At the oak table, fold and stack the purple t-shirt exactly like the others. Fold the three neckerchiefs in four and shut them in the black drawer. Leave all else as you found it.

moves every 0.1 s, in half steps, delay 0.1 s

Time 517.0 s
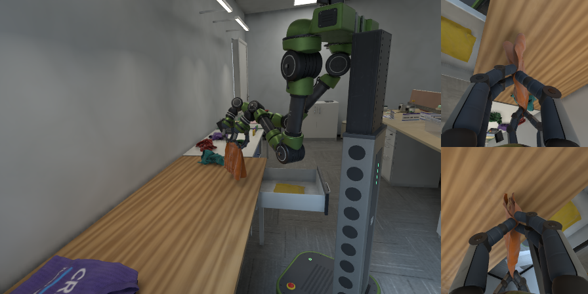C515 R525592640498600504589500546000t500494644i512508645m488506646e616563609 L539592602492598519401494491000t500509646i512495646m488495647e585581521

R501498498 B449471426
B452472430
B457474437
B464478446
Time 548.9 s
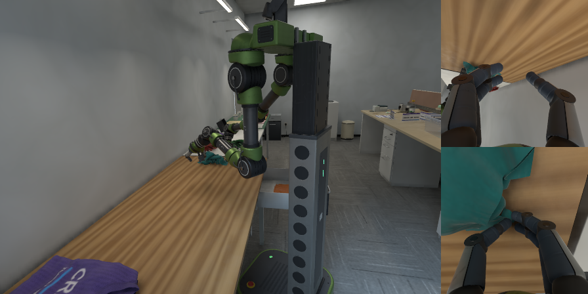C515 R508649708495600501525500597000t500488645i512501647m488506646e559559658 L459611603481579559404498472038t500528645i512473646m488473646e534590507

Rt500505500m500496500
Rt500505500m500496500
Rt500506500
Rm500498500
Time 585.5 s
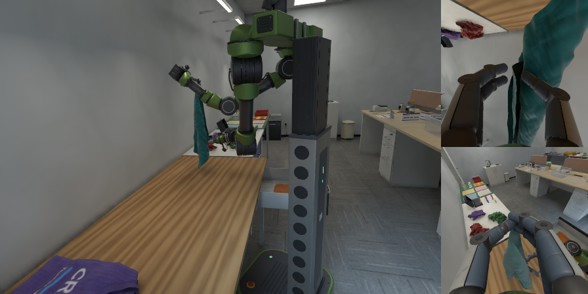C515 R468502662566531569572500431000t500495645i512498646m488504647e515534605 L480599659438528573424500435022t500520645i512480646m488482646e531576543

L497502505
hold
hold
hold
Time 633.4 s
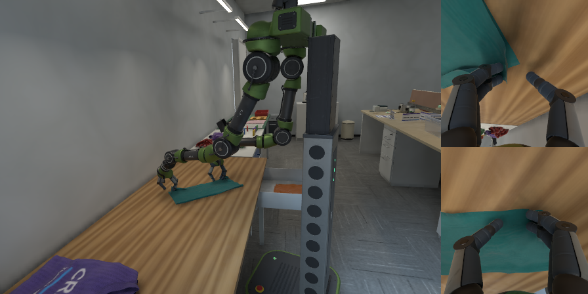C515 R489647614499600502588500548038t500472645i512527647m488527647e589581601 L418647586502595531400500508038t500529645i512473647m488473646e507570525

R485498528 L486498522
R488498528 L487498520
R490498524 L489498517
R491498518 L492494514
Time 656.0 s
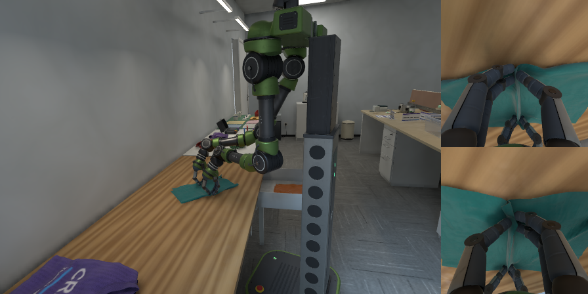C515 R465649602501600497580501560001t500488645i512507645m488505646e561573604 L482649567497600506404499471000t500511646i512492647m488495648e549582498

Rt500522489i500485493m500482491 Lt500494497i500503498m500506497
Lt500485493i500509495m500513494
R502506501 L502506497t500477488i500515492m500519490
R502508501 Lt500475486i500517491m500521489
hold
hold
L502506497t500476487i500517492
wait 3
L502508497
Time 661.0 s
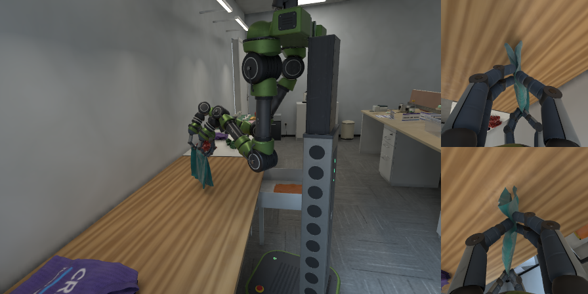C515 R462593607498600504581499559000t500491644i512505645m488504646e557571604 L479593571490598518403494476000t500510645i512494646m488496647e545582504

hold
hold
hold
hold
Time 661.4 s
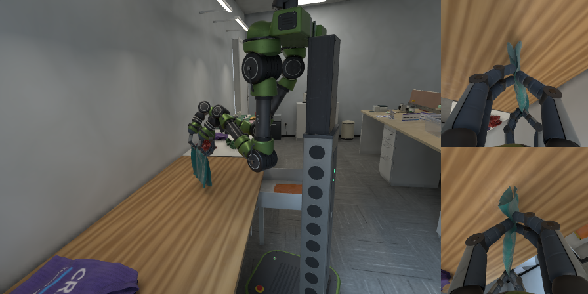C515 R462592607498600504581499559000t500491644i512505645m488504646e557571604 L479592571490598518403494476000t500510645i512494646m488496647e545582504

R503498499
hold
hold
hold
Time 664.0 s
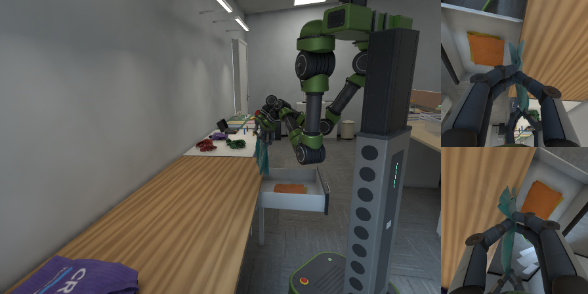C515 R576592643499600505598500518000t500491644i512505645m488504646e659571600 L576592604498598521402493521000t500508645i512496645m488497647e605582514

R496500500501500498500 B463478462
R494502499 B471482470
L496502500 B479488478
B489494488
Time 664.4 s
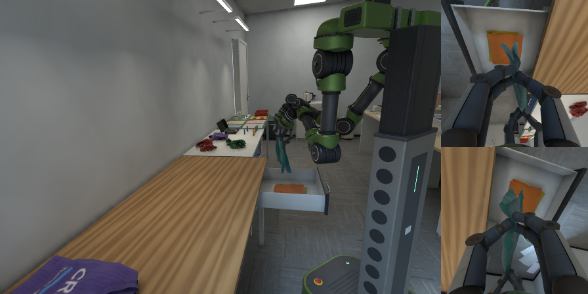C515 R601592644500600505600499509000t500491644i512505645m488504646e679571593 L597592605500598521405493530000t500508645i512496645m488497647e618582513

hold
hold
hold
hold
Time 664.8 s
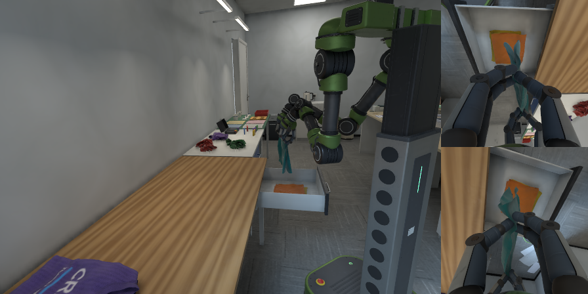C515 R601593645501600505600499508000t500491644i512505645m488504646e680571593 L597593605501598521405494531000t500508645i512496645m488497647e619582513

hold
hold
hold
hold
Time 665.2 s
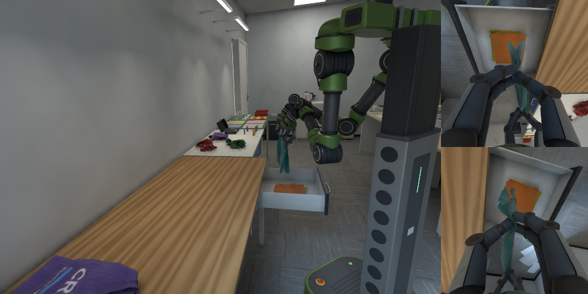C515 R602592644501600505600499508000t500491644i512505645m488504646e681571593 L598592605500598521405494531000t500508645i512496645m488497647e619582513

hold
hold
hold
hold
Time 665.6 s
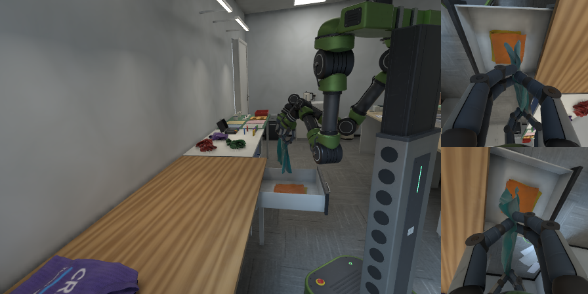C515 R601593644501600505600499508000t500491644i512505645m488504646e680571593 L597593605501598521405494531000t500508645i512496645m488497647e619582513

hold
hold
hold
hold
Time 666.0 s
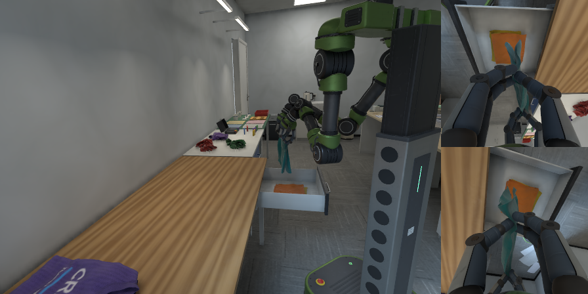C515 R602592644501600505600499508000t500491644i512505645m488504646e680571593 L598593605500598521405494531000t500508645i512496645m488497647e619582513

hold
R493512507499502502500 L489512507497502501500
R485526517497506501500 L478526517496504500500
R480538525496508500500 L469538523496506500500
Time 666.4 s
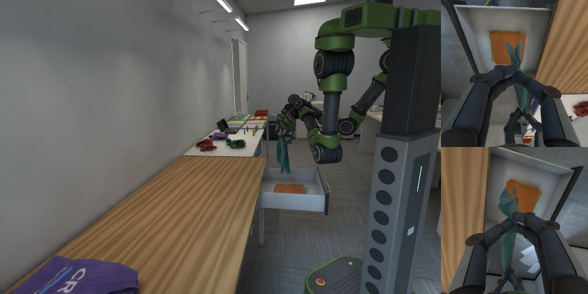C515 R600594645501600504600499507000t500491644i512505645m488504646e680570593 L596594606501598520405494532000t500508645i512496645m488497647e619582514

R477540526494508501500 L465540526496508500500
R477540526496508502500 L465540526494508501500
R476538523496508502500 L465540526494508501500
R476538523496508502500 L467540527494508501500
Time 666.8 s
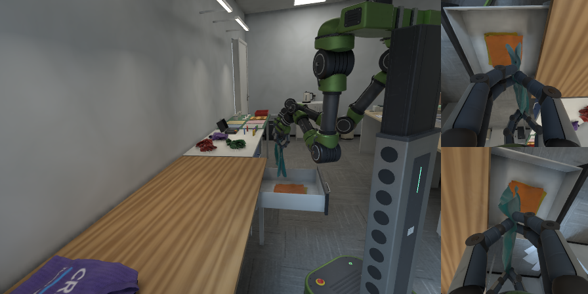C515 R596602650501600501600499502000t500491644i512505645m488504646e678568596 L590602611502599516407496536000t500508645i512496645m488497647e618582517

R476538523496508502500 L465540526494508501500
R478540524496508502500 L465540526494508501500
R478540524496510502500 L465538526494506501500
R477540526496510502500 L467538527494506501500
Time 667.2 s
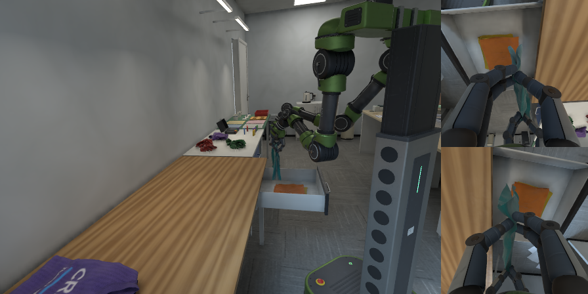C515 R592609654500600499600500497000t500491644i512505645m488504646e675566599 L584609615502599513409497540000t500508645i512496645m488497647e617582521

R476540523497508501500 L468540525496506500500
R478544517497506501500 L471544520497506501500
R482548510 L475548510
R482550506 L481550504
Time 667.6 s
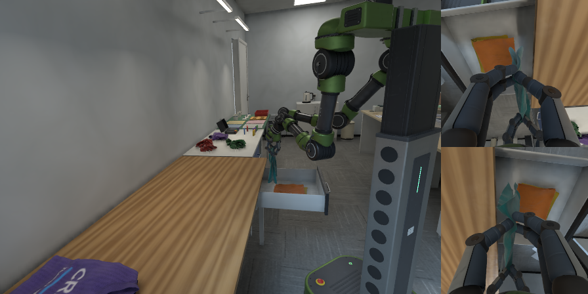C515 R588616658500600496600500493000t500491644i512505645m488504646e672562602 L578616619502599510410498543000t500508645i512496645m488497647e615581524

R483550504 L482550503
R482550503 L482552503
R482548503 L483548504
R488534500 L489534503
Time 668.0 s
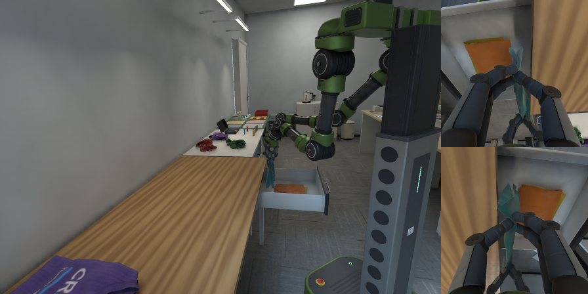C515 R585625658499600496600500493000t500491644i512505645m488504646e668559604 L575625620502599510410498543000t500508645i512496645m488497647e615581524

hold
hold
hold
hold
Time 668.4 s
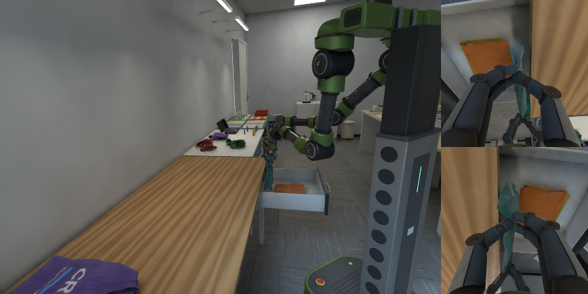C515 R584628659499600497600501493000t500491644i512505645m488504646e668558604 L574628620502599510410498543000t500508645i512496645m488497647e615581524

R503498499
hold
hold
hold
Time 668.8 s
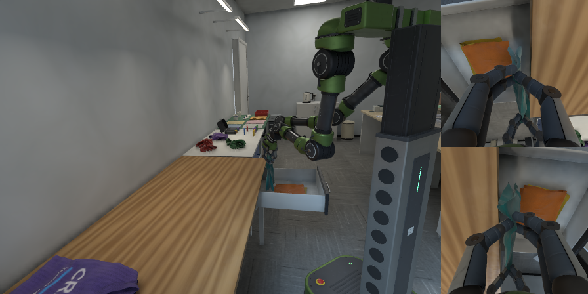C515 R584628659499600497600501493000t500491644i512505645m488504646e668558604 L574628620502599510410497543000t500508645i512496645m488497647e615581524

hold
hold
hold
hold
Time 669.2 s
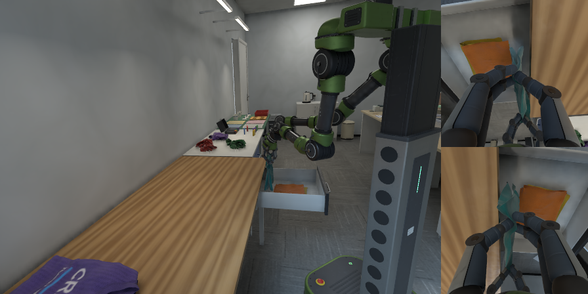C515 R584628659499600497600501493000t500491644i512505645m488504646e668558604 L574628620502599510410497543000t500508645i512496645m488497647e615581524

hold
hold
hold
hold
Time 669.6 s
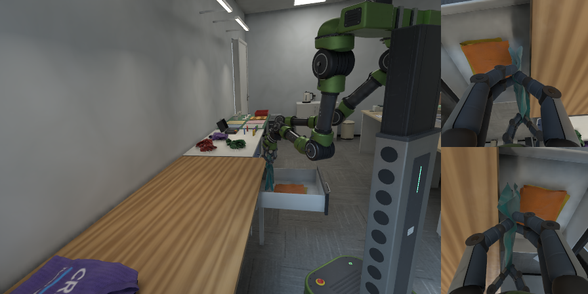C515 R584628659499600497600501493000t500491644i512505645m488504646e668558604 L574628620502599510410497543000t500508645i512496645m488497647e615581524

hold
hold
hold
hold
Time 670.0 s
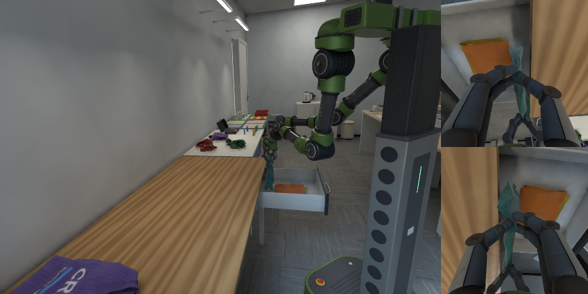C515 R584628659499600497600501493000t500491644i512505645m488504646e668558604 L574628620502599510410497543000t500508645i512496645m488497647e615581524

hold
hold
hold
hold
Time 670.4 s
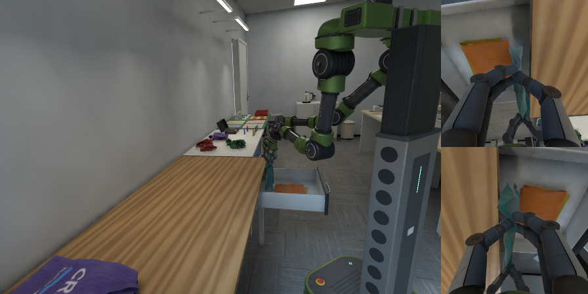C515 R584628659499600497600501493000t500491644i512505645m488504646e668558604 L574628620502599510410497543000t500508645i512496645m488497647e615581524

hold
hold
hold
hold
hold
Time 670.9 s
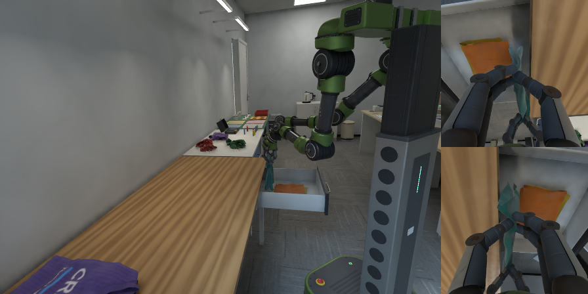C515 R584628659499600497600501493000t500491644i512505645m488504646e668558604 L574628620502599510410497543000t500508645i512496645m488497647e615581524

hold
hold
hold
hold
hold
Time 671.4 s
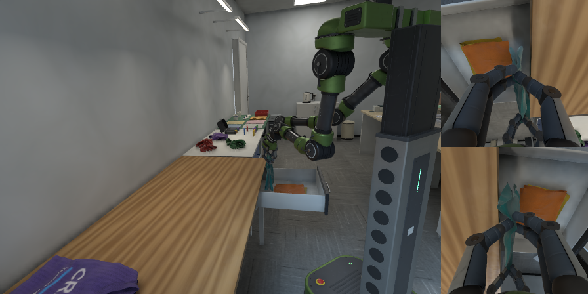C515 R584628659499600497600501493000t500491644i512505645m488504646e668558604 L574628620502599510410497543000t500508645i512496645m488497647e615581524

R504500498 L504502498
R509514494 L506514494
R514530490 L512530489
R516544486 L516542486
R518546486 L519546484
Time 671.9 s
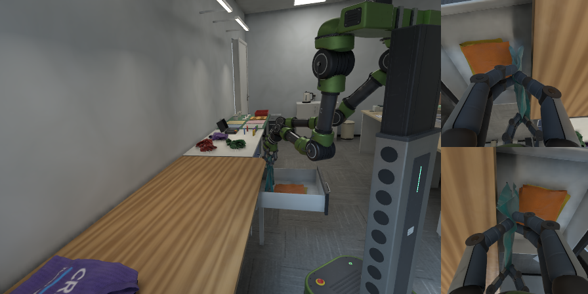C515 R585632658499600497600500493000t500491644i512505645m488504646e669559603 L575632619502599510410497543000t500508645i512496645m488497647e616582523

R525538487501498503500 L525540487
R531530488502498504500 L531530488501500503500
R534524491501500506500 L534524491501500506500
R534522491501500506500 L535524489
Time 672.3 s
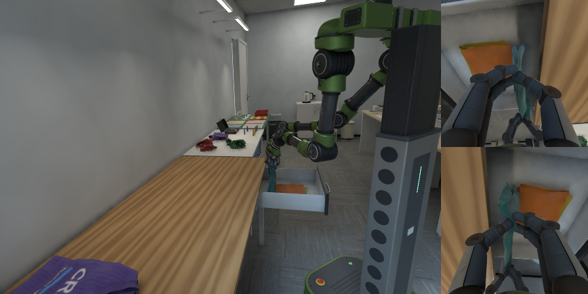C515 R589638656498600497600502494000t500491644i512505645m488504646e673563601 L580638617501599510410496543000t500508645i512496645m488497647e617582519

R537522490501500506500 L536522492501500506500
R537524490501500506500 L536524492501500506500
R539528491503500507500 L539528491501500506500
R540532489503500507500 L541534488501500506500
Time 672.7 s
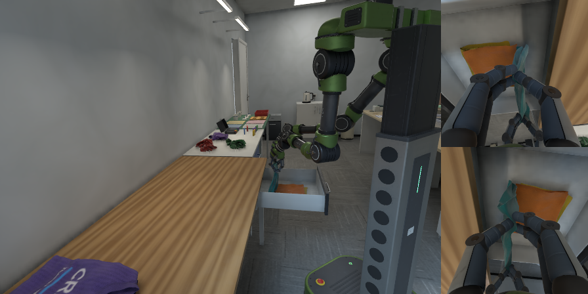C515 R595642654494600498600506494000t500491644i512505645m488504646e679568598 L586642615498599511410493543000t500508645i512496645m488497647e618582517

R542536489501500506500 L542536489503500507500
R542538489500500507500 L542536489503500507500
R544538490500500507500 L542538489501500506500
R545538488501500506500 L542538489501500506500
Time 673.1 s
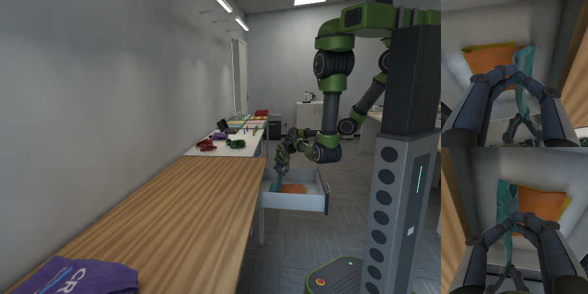C515 R602649653490600499599510494000t500491644i512505645m488504646e685572594 L593649614494599512410489543000t500508645i512496645m488497647e619582514

R545538488503500507500 L544538490501500506500
R542538489503500507500 L544538490501500506500
R543538487501500506500 L543538487501500506500
R542538489501500506500 L542538489503500507500
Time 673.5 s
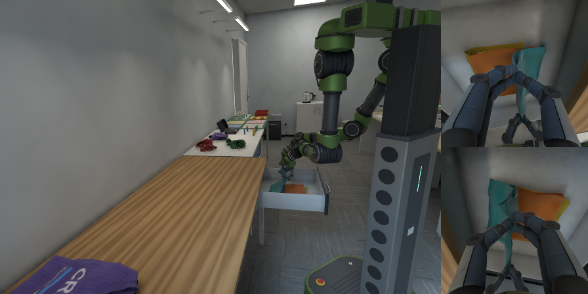C515 R609656651487599500599513494000t500491644i512505645m488504646e691575590 L600656612490599513411486543000t500508645i512496645m488497647e619582513

R542538489501500506500 L542538489503500507500
R543540487503500507500 L542538489501500506500
R542538489502502508500 L542538489501500506500
R545538488 L542538489501500506500
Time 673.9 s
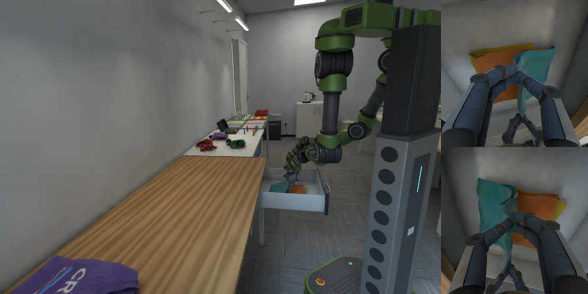C515 R616663649483599501598517494000t500491644i512505645m488504646e696577587 L607662610486598514411482543000t500508645i512496645m488497647e619582514

R544538490501500506500 L542538489501500506500
R542538489501500506500 L543538487501500506500
R542538489503500507500 L543538487501500506500
R542538489503500507500 L544538490501500506500
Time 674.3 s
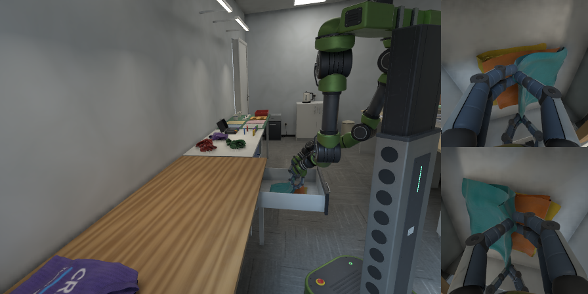C515 R623669647479598502598521494000t500491644i512505645m488504646e700579585 L614669608483597515412478542000t500508645i512496645m488497647e620582517

R543538487501500506500 L542538489501500506500
R540536489501500506500 L540536489501500506500
R529526492 L529526492
R515512495501500503500
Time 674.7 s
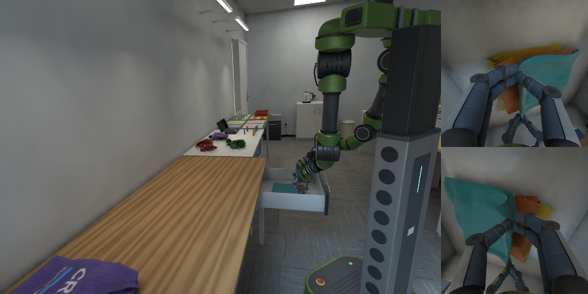C515 R630676646476597502597524494000t500491644i512505645m488504646e702579583 L621675607480597516413475542000t500508645i512496645m488497647e623582521

hold
hold
R501498498
hold
hold
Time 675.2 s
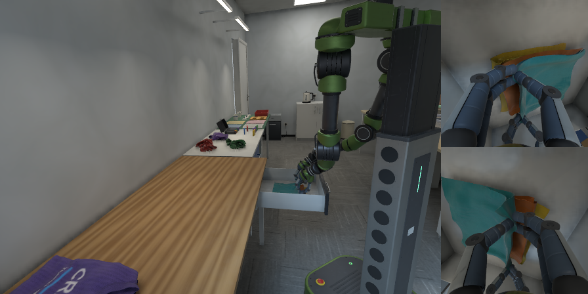C515 R631676646476597502597524494000t500491644i512505645m488504646e703579583 L621676607480597516413475542000t500508645i512496645m488497647e623582521

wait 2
R507504497501500503500 L507502497501500503500
R513508494 L513506494501502506500
R519510493501500506500 L520510494503502507500
R519510493 L520510494503502507500
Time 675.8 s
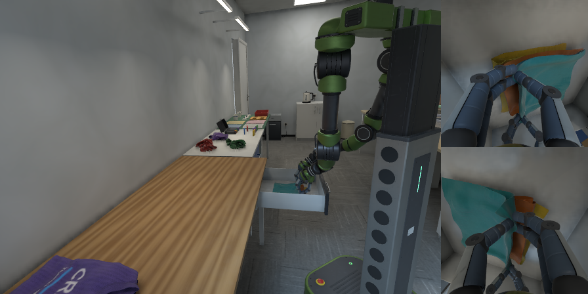C515 R632677645475597503597526494000t500491644i512505645m488504646e704580583 L622677606478596516414473542000t500508645i512496645m488497647e624582522

R513506494 L515508495
R508502495501500503500 L507504497501500503500
hold
hold
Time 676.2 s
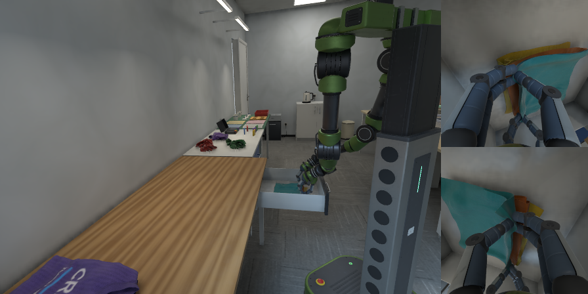C515 R634678644472596503596528495000t500491644i512505645m488504646e705580582 L625678606475595517415470543000t500508645i512496645m488497647e625581524

hold
R503498499t500518490m500484492 L504498498t500479488i500514493m500519490
R506498499501500498500t500511494i500494497m500491495 L507498497t500487493i500507496m500510494
R508498498499500497500t500498499i500507500m500506499 L509498496499500497500t500502498i500494499m500495498
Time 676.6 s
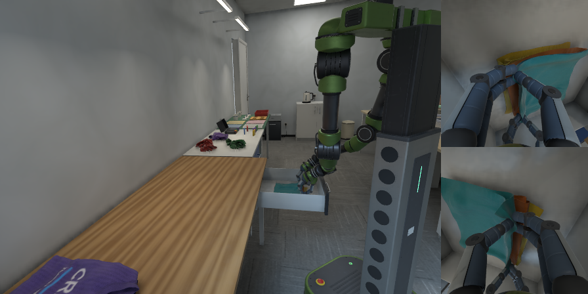C515 R634678645472596503596528495000t500491644i512505645m488504646e705580582 L625678606475595517414470543000t500508645i512496645m488497647e625581524

R509498496t500488502i500515502m500516501 L509498496t500513501i500484501m500484500
R509498496t500486502i500517502m500518501 L509496496499500497500t500516502i500483502m500482500
R509498496t500489502i500511502m500513501 L509496496m500486501
R509496496501502498500t500496501 L509498496499500497500t500505501i500495501m500494501
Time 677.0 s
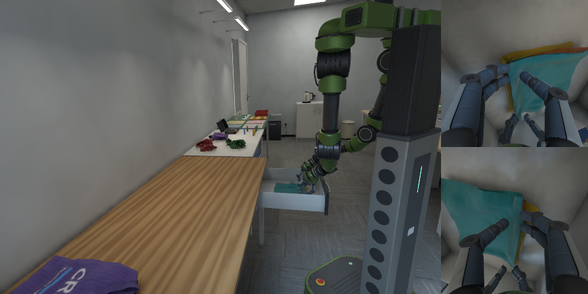C515 R636678644473596503596527495024t500478645i512520646m488520646e705580581 L626678606477596517414472543024t500521645i512480646m488480646e625581523

R509496496499502497500m500501500 L510498495t500501500m500498500
R512496496499500494500 L512498496499500494500
R515498495498500492500 L515496495499500494500
R515496495498500492500 L515496495498500492500
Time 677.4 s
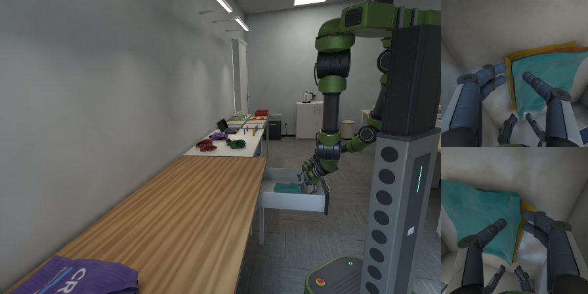C515 R638678644476597502597524494026t500478646i512521647m488521646e706581580 L628677605479596516413474543027t500522646i512478647m488479646e625581523

R515496495499500490500 L515496495498500492500
R515496495499500490500 L515498495497500489500
R515496495498500492500 L515498495497500489500
R511496497499500494500
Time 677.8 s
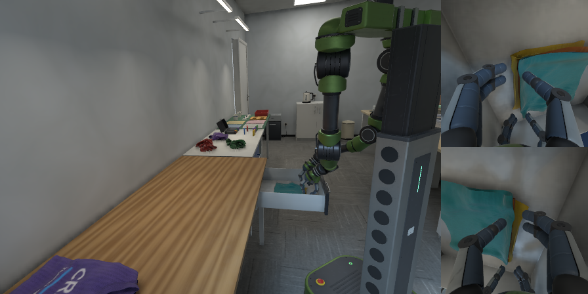C515 R641677643481598501598519494026t500478646i512521647m488521646e707581578 L631677604485598515412480543027t500522646i512478647m488478646e624582522

hold
hold
hold
R498478503499500497500 L497478493
R496458507 L494458491499498497500
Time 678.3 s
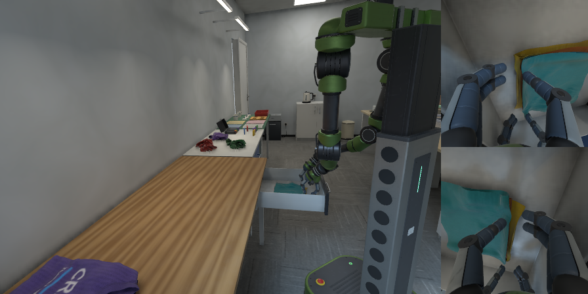C515 R642677643483598501598517494026t500478646i512521647m488521646e707581578 L632677604486598514412481543027t500522646i512478647m488478646e624582521

R494442506499500494500 L491442492500498496500
R490438501499500494500 L489438495499500494500
R475432503498500492500 L476430501498500492500
R457424509496500491500 L460424508498500492500
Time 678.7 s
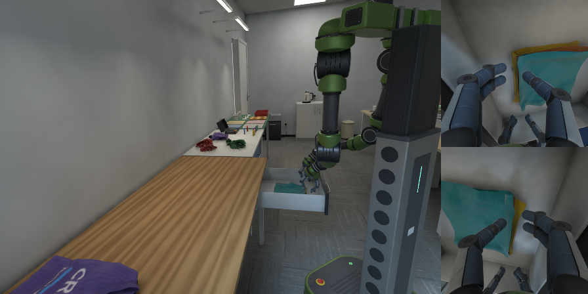C515 R640668644485599500599514493026t500478646i512521647m488521646e708581576 L630668603489598514411484543027t500522646i512478647m488478646e620582514

R445418513497500489500 L446420511497500489500
R439416514497500489500 L439418514497500489500
R440416512497500489500 L438416513497500489500
R443420512497500489500 L443420512498500492500
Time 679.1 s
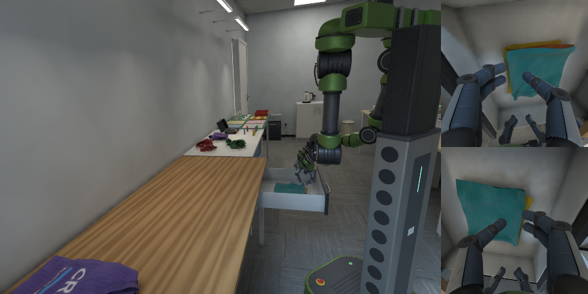C515 R631654646492600499599508493026t500478646i512521647m488521646e704580580 L622654606495599512410491543027t500522646i512478647m488478646e619582509

R461442506 L461444506499500494500
hold
hold
L500496500
